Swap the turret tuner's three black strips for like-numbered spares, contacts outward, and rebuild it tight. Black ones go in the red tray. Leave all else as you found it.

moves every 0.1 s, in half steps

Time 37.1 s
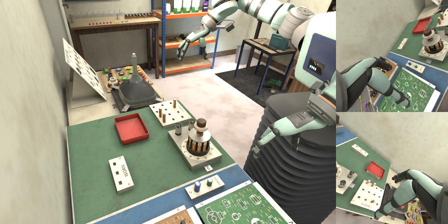C537 R525572436500600500401500486081t513490603i518589604m503590605e573525510 L563586332500600500599500514081t513510603i518411604m503410605e623565274

R503498501 L503496501
R503490501 L503490501e503474496
R503476501e504482498 L503478501e511428490
R505460502499500503500e507466496 L504462500499500503500e518402491
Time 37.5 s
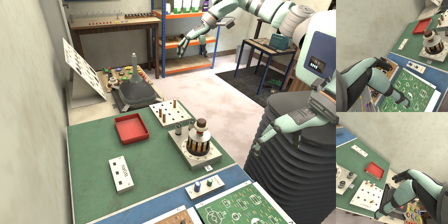C537 R525568436500600500401500486081t513490603i518589604m503590605e573523510 L563583332500600500599500514081t513510603i518411604m503410605e624558273

R507448501e510456497 L505448502e516400496
R505442502e508450494 L505440502e512406501
R501446502e508450494 L503444501e508422503
R498456501e506456495 L500454500e506440504
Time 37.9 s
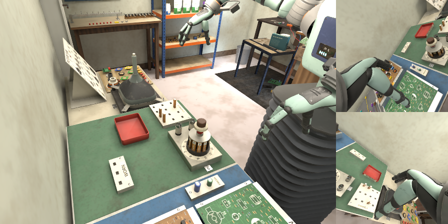C537 R525558436499600500401499486081t513490603i518589604m503590605e576512509 L564572332499600499599501514081t513510603i518411604m503410605e628537273

R498462501e504460495 L498460501e505448504
R500458500e504458495 L498458501e505446504
R502460499500500500500e504456494 L501460502e504448503
R503474501e502464495 L503474501e504458503
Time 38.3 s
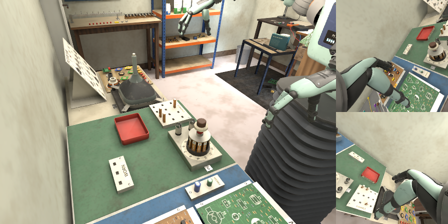C537 R525549435500600500401500486081t513490603i518589604m503590605e577503508 L563563332499600500599501514081t513510603i518411604m503410605e629525273

Re500482496 L503490501501500497500e501476502
hold
L500498500500500500500
hold
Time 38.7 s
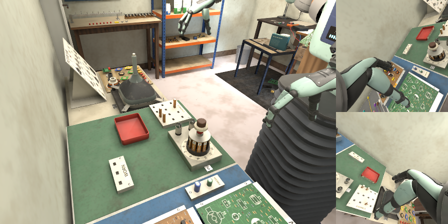C537 R525549435500600500401500486081t513490603i518589604m503590605e577500508 L563563332500600500599500514081t513510603i518411604m503410605e629522274

R501494502500500500500
B501500501
B506501510
B515502526
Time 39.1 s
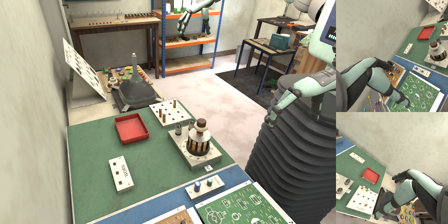C537 R523548433499600500401499484081t513490603i518589604m503590605e575500507 L564562330500600500599500516081t513510603i518411604m503410605e630521273

B525504543
B533505555
B538506561
R495500494 B538506561
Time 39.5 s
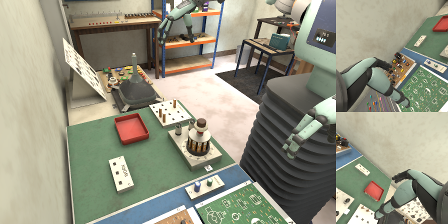C537 R505549405500600500405500468081t513490603i518589604m503590605e547500489 L563563311500600500595500532081t513510603i518411604m503410605e638522267

B533505555
B526504544
B516502528
hold
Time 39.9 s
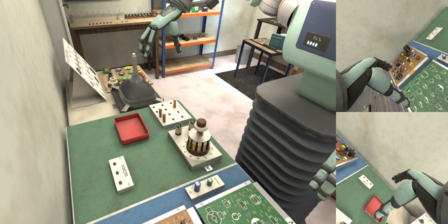C537 R497549384500600500410500457081t513490603i518589604m503590605e526500471 L565563298500600500590500543081t513510603i518411604m503410605e646521262

hold
hold
hold
hold
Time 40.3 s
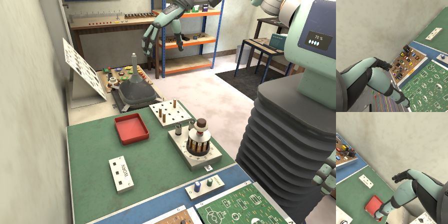C537 R498548387499600500410499457081t513490603i518589604m503590605e526500471 L566562299500600500590500543081t513510603i518411604m503410605e646521262

hold
hold
R505494504500500500500
hold
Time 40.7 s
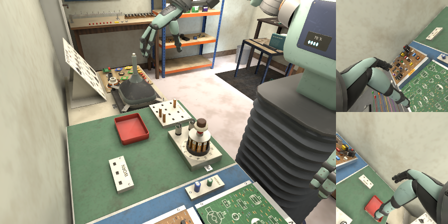C537 R497548386500600500410500457081t513490603i518589604m503590605e526500471 L565563299500600500590500543081t513510603i518411604m503410605e646521262

R505496504
R501498502
hold
Ri501500500m501500500
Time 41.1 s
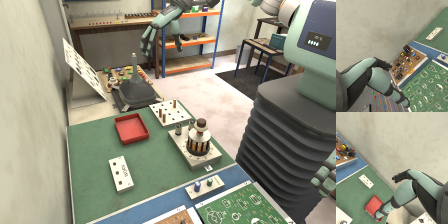C537 R497548386500600500410500457081t513490603i518589604m503590605e526500471 L565563299500600500590500543081t513510603i518411604m503410605e646521262

Ri502500500
Rm502500500
hold
hold
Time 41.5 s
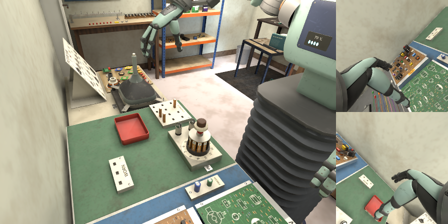C537 R498548386500600500410500457081t513490603i520589604m505590605e526500471 L565563299500600500590500543081t513510603i518411604m503410605e646521262

hold
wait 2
R508500498498500496500
R518508491492502488500
R531518482485504480500e496508497
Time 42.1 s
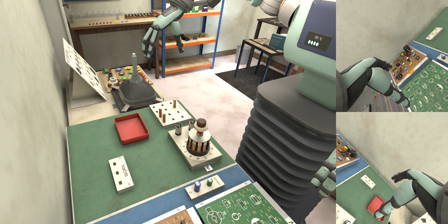C537 R498549385502600499410502457081t513490603i520589604m506590605e526501471 L565563299500600500590500543081t513510603i518411604m503410605e646521262

R546526472478506471500e495512496
R562530464472508458500e494520496
R578530455465512446500e493526499
R592522451461520432500e494526501
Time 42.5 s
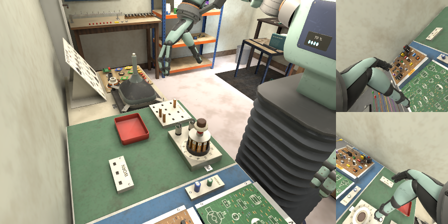C537 R513556376533592477410522461081t513490603i520589604m506590605e525505470 L565563299500600500590500543081t513510603i518411604m503410605e646521262

R601514448459528420500e494532501
R604502444459536406500e492542502
R600484444460544392500e493546499
R587468446465554379500e495546503
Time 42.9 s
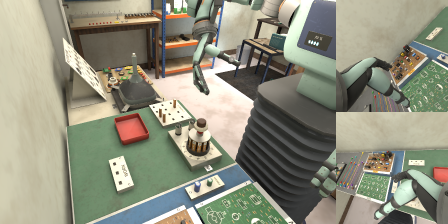C537 R536555363569542441433568470081t513490603i520589604m506590605e523513470 L565563299500600500590500543081t513510603i518411604m503410605e646521262

R565456451472560366500e496554502
R537454458477566354500e498558505
R505460466486572345500e501560502
R473468473490572344500e504566503
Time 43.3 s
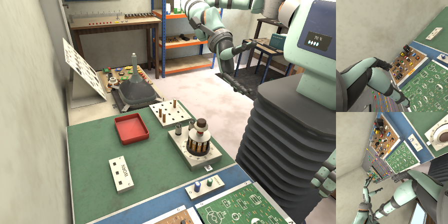C537 R544545353543474413502596472081t513490603i520589604m506590605e523523470 L565563299500600500590500543081t513510603i518411604m503410605e646521262

R443466477484570351500e505570502
R420472485480568360500e506572495
R406494496484570367500e509572491
R406522514487568370500e515572494
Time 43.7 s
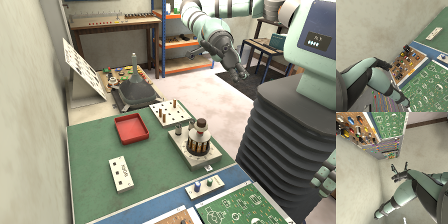C537 R524540348445470422569538438081t513490603i520589604m506590605e524537469 L565563299500600500590500543081t513510603i518411604m503410605e646521262

R421552529492566371500e519572497
R441576539498562377500e521568496
R466590547503558384500e523564497
R488594551507552391500e526560498
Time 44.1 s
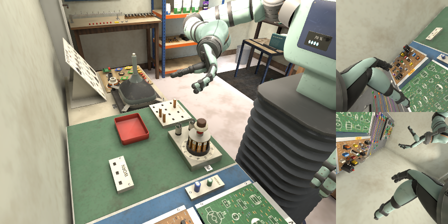C537 R510557357419539456540482410081t513490603i520589604m506590605e528552469 L565563299500600500590500543081t513510603i518411604m503410605e646521262

R511594553512546400500e527556500
R529584552514540410500e526552498
R542570551515534420500e524544499
R546558546516528431500e524538499
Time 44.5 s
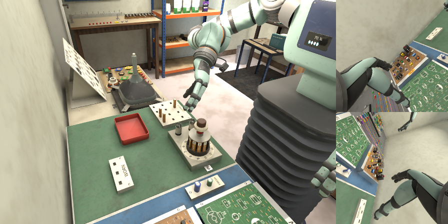C537 R514576368450584481499477403081t513490603i520589604m506590605e534563470 L565563299500600500590500543081t513510603i518411604m503410605e646521262

R546544542515522441500e522532500
R545532535513516451500e521526501
R538522530511512461500e515522499
R530514523510508470500e511516499
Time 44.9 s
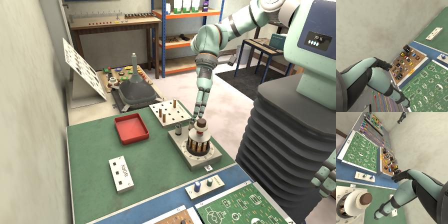C537 R526587377491600496477494403081t513490603i520589604m506590605e539569470 L565563299500600500590500543081t513510603i518411604m503410605e646521262

R522510516508506480500e508510498
R512502510e504504498
R505500504501500497500
hold
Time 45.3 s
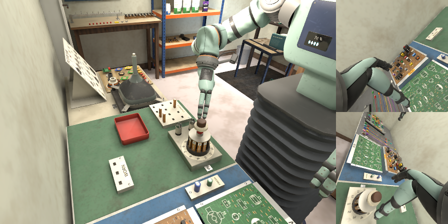C537 R529589379500600500474500403081t513490603i520589604m506590605e540571470 L565563299500600500590500543081t513510603i518411604m503410605e645521262

hold
hold
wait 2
R503494501
R504494503
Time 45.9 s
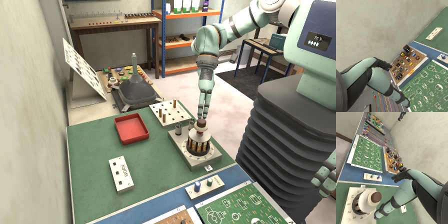C537 R529588379500600500474500403081t513490603i520589604m506590605e540571470 L565563299500600500590500543081t513510603i518411604m503410605e645521262

hold
hold
R501498502i500499501
R501502502t500506501i500491501m500494500
R501510502t500511501i500486501m500488500
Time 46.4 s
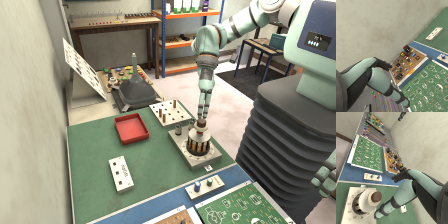C537 R529589379500600500474500403081t513491604i520586605m506588605e540571470 L565563299500600500590500543081t513510603i518411604m503410605e645521262

R501516502t500512501i500488500m500488500
R501522502500502500500t500512500i500490500m500488500
R503524501t500511500i500489500m500488500
R503522501500500500500t500512500i500490500m500488500
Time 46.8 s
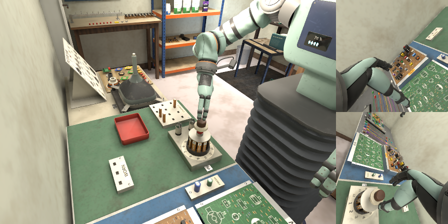C537 R529593379500600500473500404056t513504605i520572606m505574605e543573471 L565563299500600500590500543081t513510603i518411604m503410605e645521262

R501516502t500507500i500498500m500497500
R501514502t501524495i499490498m500489497
R501512502t500502500i500498500m500497500
R501506502t501510498i500492499m500492499
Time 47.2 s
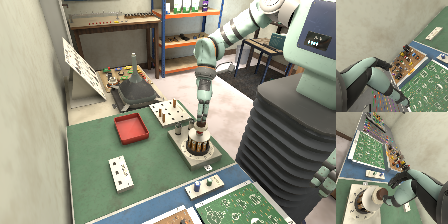C537 R529598379500600500473500404026t513523603i519561605m506562604e545575471 L565563299500600500590500543081t513510603i518411604m503410605e645521262

R501502502t499492501i501503500m500502501
hold
hold
Rt500497501
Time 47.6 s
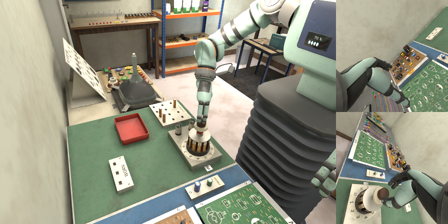C537 R529598379500600500473500404035t512516604i520563605m506563605e545575471 L565563299500600500590500543081t513510603i518411604m503410605e645521262

R503498501
R503510501
R504524500t500503500i500498500m500498500
R504526500t500506500i500496501m500495501
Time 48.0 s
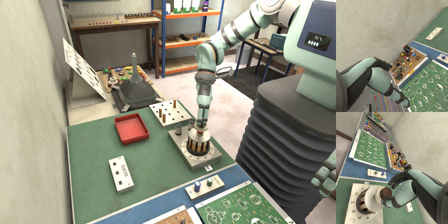C537 R530602379500600500473500404034t513516605i520563605m506562605e546577471 L565563299500600500590500543081t513510603i518411604m503410605e645521262

R501520502t500506500e516514496
R501510502t500505500i500496500m500495500
R501504502t500500499i500494500m500494500
Rt500499500i500494500m500498500
